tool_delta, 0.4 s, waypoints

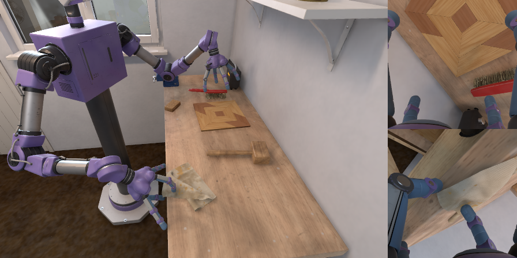R -109 755 499, 71 70 9, 70 -71 9, 50, tips 0 -35 179, 146 0 158, 0 35 179, -146 0 157. L 178 565 1161, 29 93 -22, -94 23 -26, 195, tips 0 110 179, 110 0 179, 0 -110 179, -110 0 179. Camera 754, 1 63 78, 100 -1 0

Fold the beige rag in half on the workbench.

R500527481500500500499t500500500i500500500m500500500r500500500 L500500500500500500500i500500500m500500500r500500500
